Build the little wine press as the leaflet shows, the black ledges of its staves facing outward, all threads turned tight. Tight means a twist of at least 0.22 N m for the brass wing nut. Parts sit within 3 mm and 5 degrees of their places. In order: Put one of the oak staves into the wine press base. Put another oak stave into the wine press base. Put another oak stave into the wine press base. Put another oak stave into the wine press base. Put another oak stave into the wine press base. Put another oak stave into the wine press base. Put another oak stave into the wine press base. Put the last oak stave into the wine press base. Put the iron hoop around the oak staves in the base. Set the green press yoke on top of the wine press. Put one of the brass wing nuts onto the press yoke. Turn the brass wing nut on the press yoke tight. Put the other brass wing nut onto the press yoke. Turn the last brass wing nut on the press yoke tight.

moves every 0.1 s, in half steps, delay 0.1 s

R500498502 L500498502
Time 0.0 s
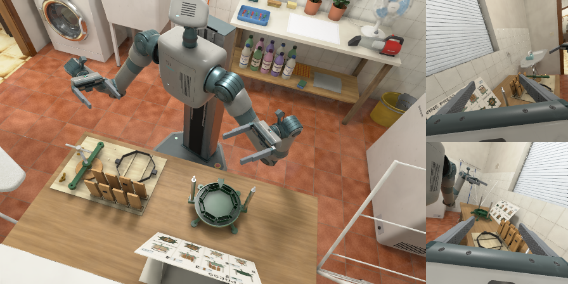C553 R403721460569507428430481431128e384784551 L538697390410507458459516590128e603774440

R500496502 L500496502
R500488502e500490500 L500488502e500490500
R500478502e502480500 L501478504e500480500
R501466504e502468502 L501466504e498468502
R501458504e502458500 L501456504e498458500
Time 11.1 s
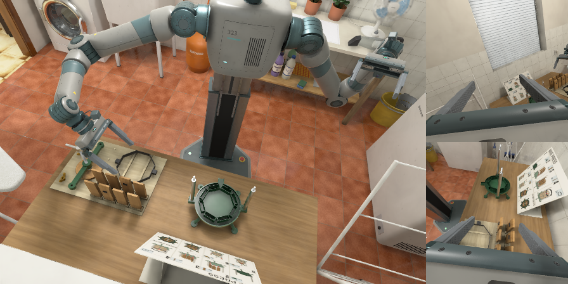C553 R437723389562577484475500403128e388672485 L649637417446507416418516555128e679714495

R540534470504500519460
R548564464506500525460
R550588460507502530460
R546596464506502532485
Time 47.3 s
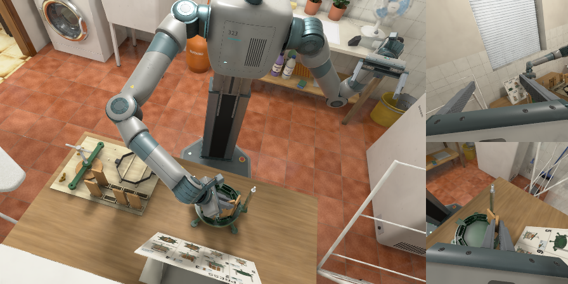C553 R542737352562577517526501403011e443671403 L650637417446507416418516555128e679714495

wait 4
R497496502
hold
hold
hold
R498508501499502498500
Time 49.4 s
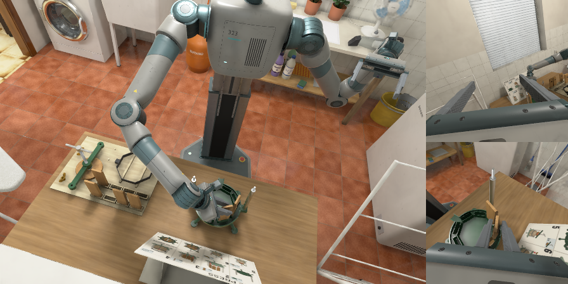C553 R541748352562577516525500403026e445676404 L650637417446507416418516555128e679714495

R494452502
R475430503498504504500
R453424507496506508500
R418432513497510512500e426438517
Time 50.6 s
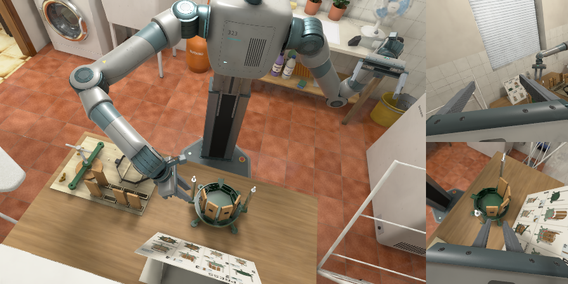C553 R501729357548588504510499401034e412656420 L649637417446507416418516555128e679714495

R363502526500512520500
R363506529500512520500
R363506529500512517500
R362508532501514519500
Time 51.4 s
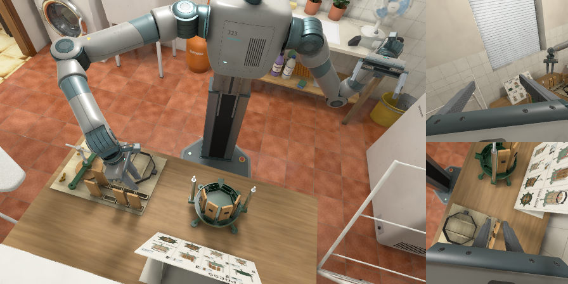C553 R452731367527596498493500400034e394648444 L649637417446507416418516555128e679714495

R369522542503514518500
R371528548504512519500
R375532552504512519500
R383540561504514519500
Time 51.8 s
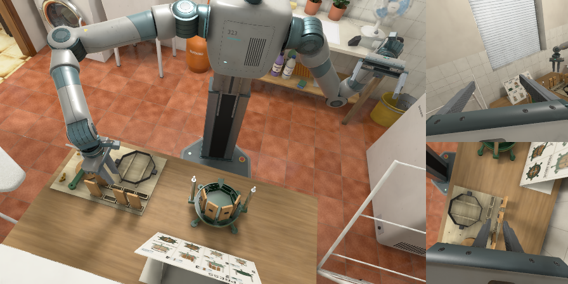C553 R425736375515599498484500401034e388646454 L649637417446507416418516555128e679714495

R397548569503514518500
R427552569502512516500
R457550564502510513500
R484532542
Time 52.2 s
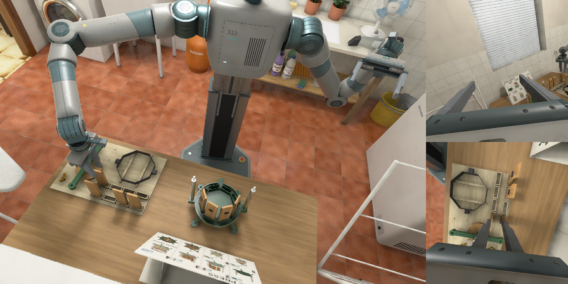C553 R406745386504600499476500403034e385646465 L649637417446507416418516555128e679714495

R497514520501502504500
hold
R501498502501500502500
hold
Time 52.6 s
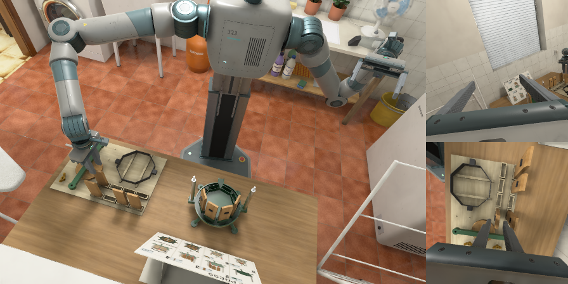C553 R404749392501600499474500404034e384647467 L649637417446507416418516555128e679714495

hold
hold
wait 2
R504498502
hold
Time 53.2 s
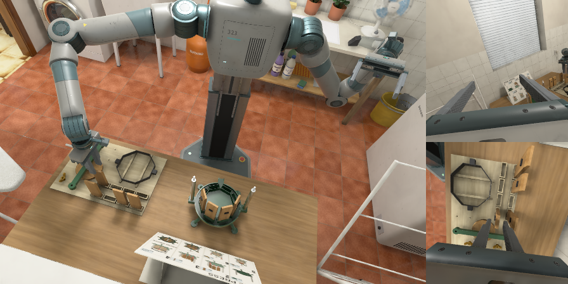C553 R404749392500600500473500404034e385647467 L649637417446507416418516555128e679714495

hold
hold
R500522500
R500546500
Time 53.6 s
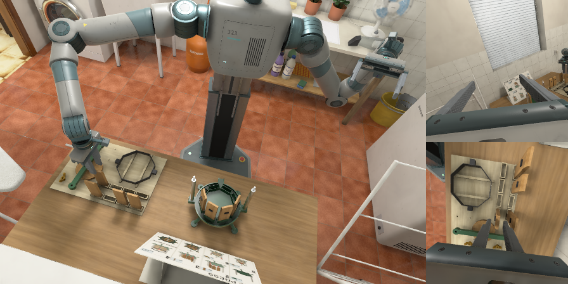C553 R404749391500600500473500404034e385647467 L649637417446507416418516555128e679714495

R498560501e509520476
R499554498e509518478
R498536501e505508486
R500516503
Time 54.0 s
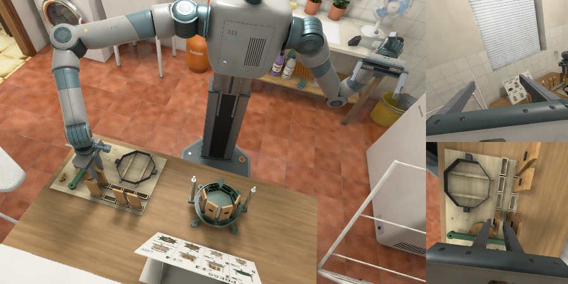C553 R404759391500600500473500404034e386650464 L649637417446507416418516555128e679714495

hold
hold
hold
R501498502500500500466
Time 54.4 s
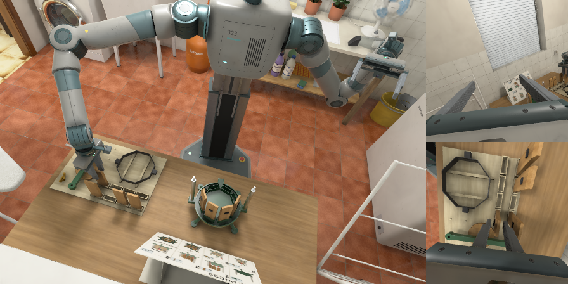C553 R404760391500600500473500404034e386650463 L649637417446507416418516555128e679714495

hold
hold
hold
R501486502
R501464502
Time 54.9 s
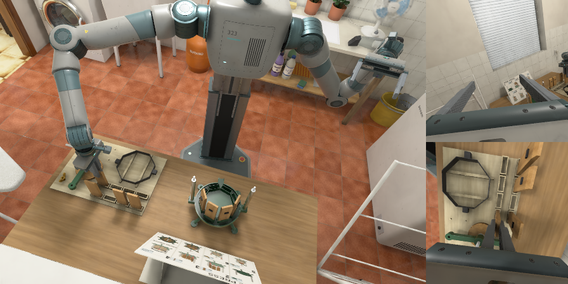C553 R404760391500600500473500404011e386650463 L649637417446507416418516555128e679714495

R511440502500494500500
R531420505500484500500
R558416507500474500500
R586420506500466500500
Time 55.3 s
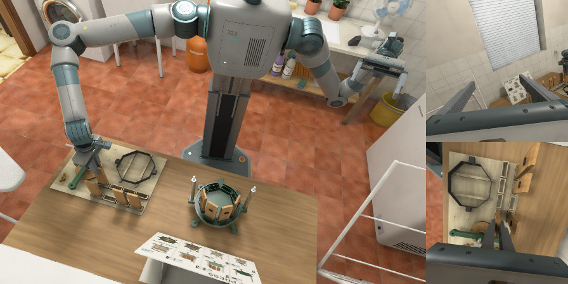C553 R406752391500600500477500403011e385647465 L649637417446507416418516555128e679714495

R606434509500462500500
R618444508500462500500
R622452507500462500500
R626458506502462499500e517496445
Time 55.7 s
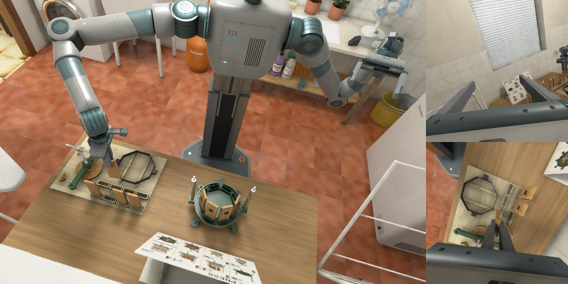C553 R423739392500600499499499400011e385645464 L649637417446507416418516555128e679714495

R626464506502462499500e525498432
R628468505502462499500e528502427
R628472505500462500500e535504420
R630472504500462500500
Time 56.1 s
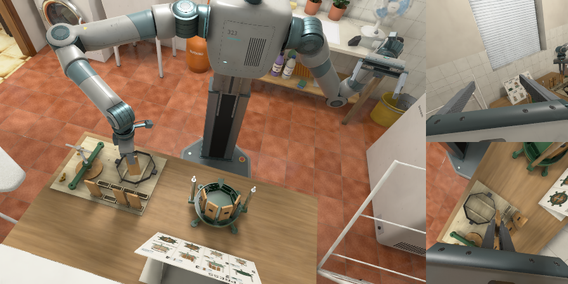C553 R445733393500600500523500403011e389645453 L649637417446507416418516555128e679714495

R628476502500462500500
R630478501502462499500
R630482498502462499500
R631484496500462497500e577508399
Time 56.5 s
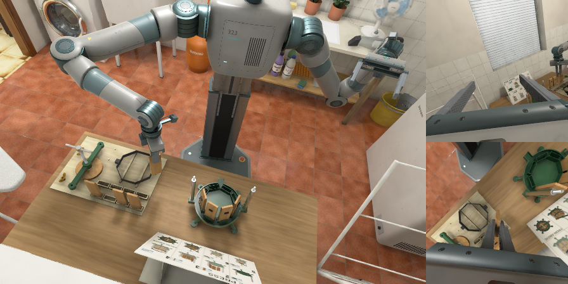C553 R468728393499600500545500411011e398646437 L649637417446507416418516555128e678714495

R630490491499464498500e584504398
R629492490499464498500
R627500484500462500500
R627506476500462500500
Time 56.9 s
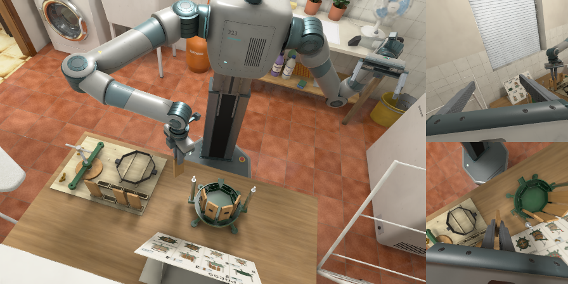C553 R492726391500600500564500424011e412648418 L649637417446507416418516555128e679714495

R617520464499462498500
R603536447499462498500
R573550447499468498500
R538560457499478498500
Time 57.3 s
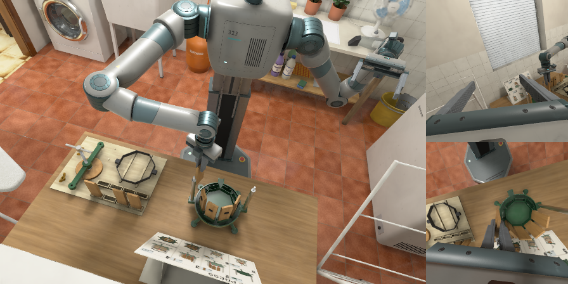C553 R514730385500600500581501441011e432651404 L650637417446507416418516555128e679714495

R512552476499488498500
R497532490
R496510498
hold
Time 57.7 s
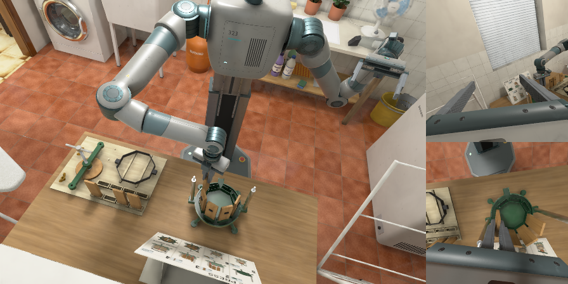C553 R519739379500600501586500450011e438656401 L649637417446507416418516555128e679714495

hold
hold
hold
hold
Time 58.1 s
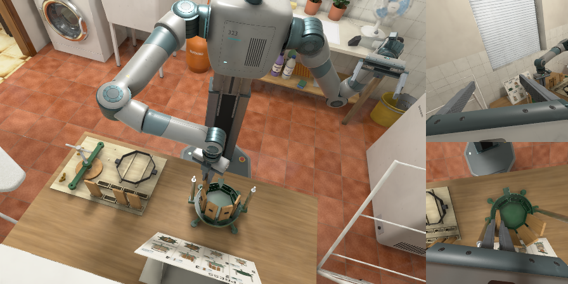C553 R519739379500600500586500450011e438656401 L650637417446507416418516555128e679714495

R495498504
R495498504
hold
R497498502
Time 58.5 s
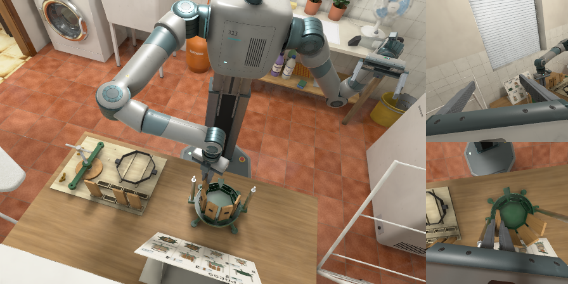C553 R518739379500600500586500450011e438656401 L650637417446507416418516555128e679714495

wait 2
R497510502
R497520502
R498532501e506514501
R498538501e506516501
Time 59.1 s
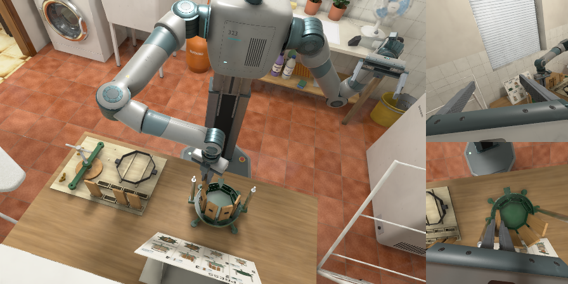C553 R518741379500600500586500450011e438657401 L650637417446507416418516555128e679714495

R498538501
R498536501
R498522501
R498510501497500500515
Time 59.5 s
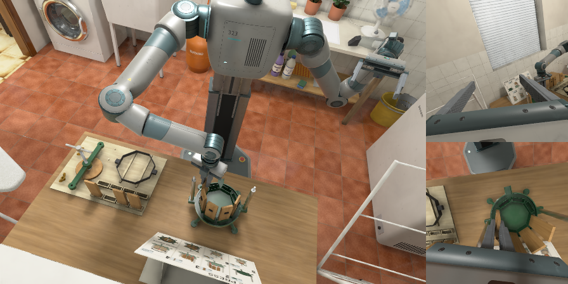C553 R518748379500600500586500450011e439661402 L650637417446507416418516555128e679714495

hold
hold
R497498502500500500500
R497494502
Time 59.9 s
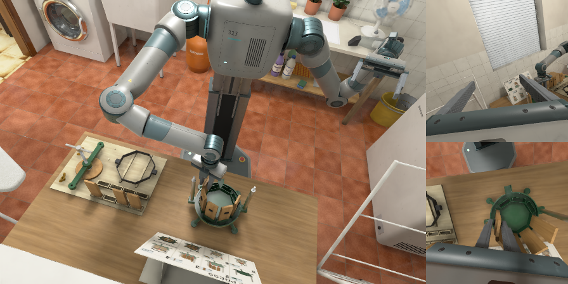C553 R518750379500600499586500450026e439662402 L650637417446507416418516555128e679714495

R498476501
R500452503500502500500
R498424504503512498500
R492404506506522495500
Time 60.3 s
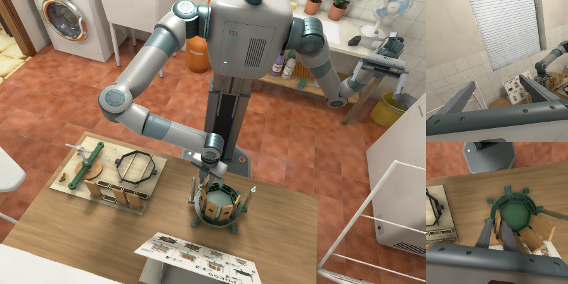C553 R518746379500600500586500449026e438660402 L650637417446507416418516555128e679714495

R481388501508534494500
R466384500510540493508
R444390494510544490500
R421406491510544490500
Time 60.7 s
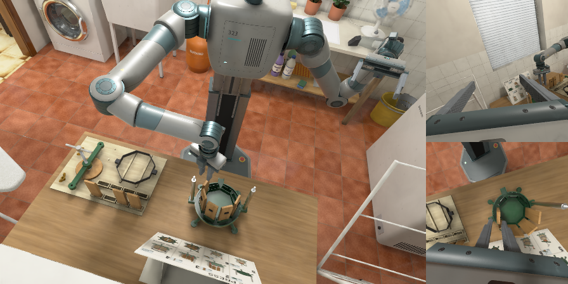C553 R517730379503600503578499437026e433650403 L650637417446507416418516555128e679714495

R401434486510544490500e412462560
R387460484509544488500
R381488483507544490500
R380506482506544488500
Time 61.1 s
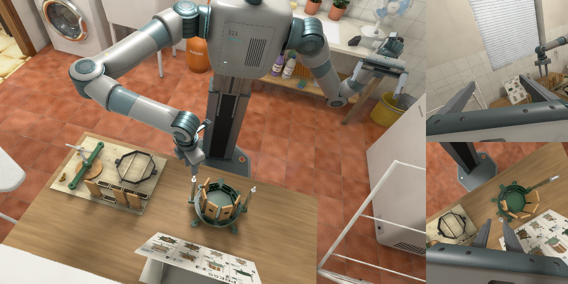C553 R500714376512599507555500416034e418643413 L649637417446507416418516555128e679714495

R380524482506544488500
R381538480503544488500
R386550480503544488500
R390556479502544489500
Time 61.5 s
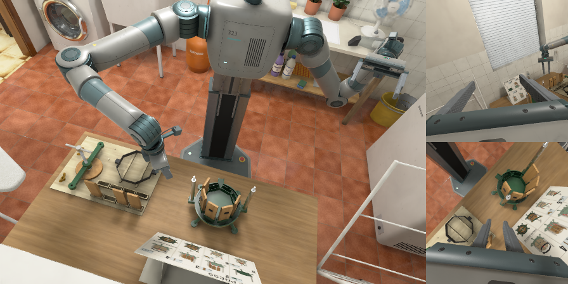C553 R478718372521598507530500405034e404646428 L649637417446507416418516555128e679714495

R396564480502544489500e462520563
R400572482501544487500
R407582481499546488500
R415588483498544487500
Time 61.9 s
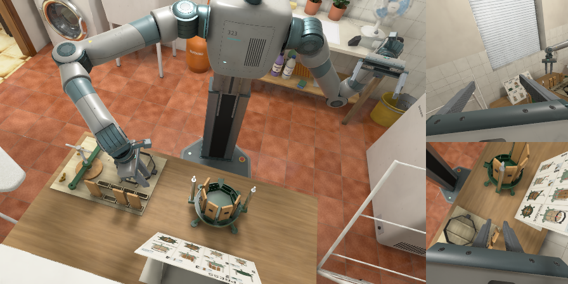C553 R459729368530595501503500400034e396650440 L649637417446507416418516555128e679714495

R438586486497538490500
R458576491497532492500
R482548496498520497500
R492522499
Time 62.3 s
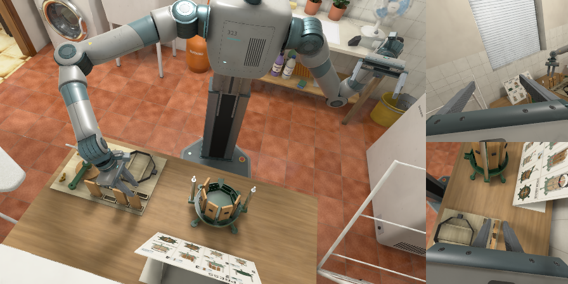C553 R447745365536593492478500402034e394656446 L649637417446507416418516555128e679714495

hold
hold
hold
hold
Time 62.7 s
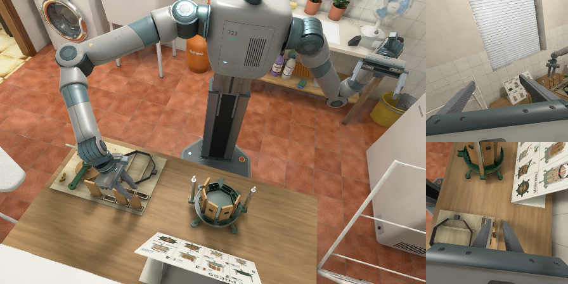C553 R446748365536593490474500403034e394657447 L649637417446507416418516555128e679714495

hold
R504498502
hold
R506498501
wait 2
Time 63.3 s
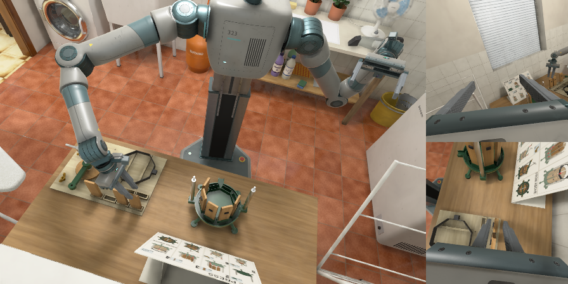C553 R446748365536593490474500403034e394657447 L649637417446507416418516555128e679714495

hold
R500522503
R498546504
R498560504499502498500
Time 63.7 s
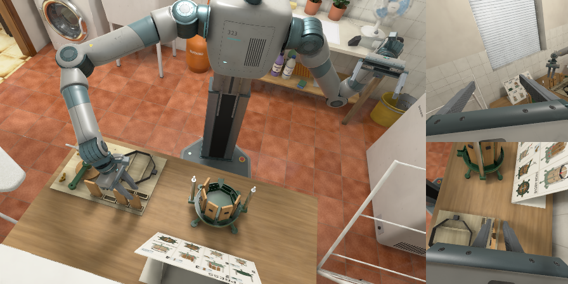C553 R446750365536593490474500403034e394658447 L649637417446507416418516555128e679714495

R500556503
R500536503
R500516503500500500500
hold
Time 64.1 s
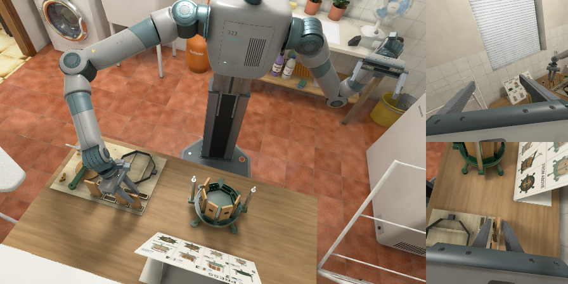C553 R446759365537592490474500404034e396663446 L649637417446507416418516555128e679714495

hold
hold
R501498502500500500466
hold
hold
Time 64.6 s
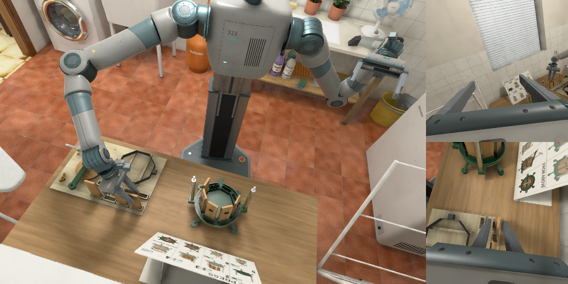C553 R446759365537593490474500404026e396663446 L649637417446507416418516555128e679714495

R500498503
R500486503
R500466503
R508440507500496500500e490468503
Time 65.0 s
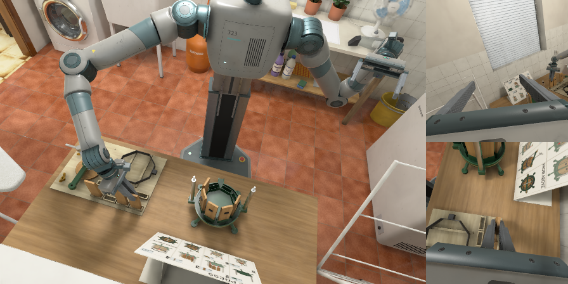C553 R446758365537593490474500404011e396663446 L649637417446507416418516555128e679714495

R521420515500492500500
R545412527500488500500
R570416538500484500500
R589426546500482500500
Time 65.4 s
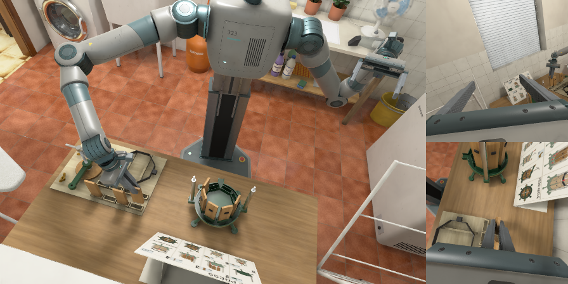C553 R451745368537593492478500402011e393656448 L649637417446507416418516555128e679714495

R599436551500480500500
R606446553502480499500
R611452553502482499500
R612458554502482499500e518496464
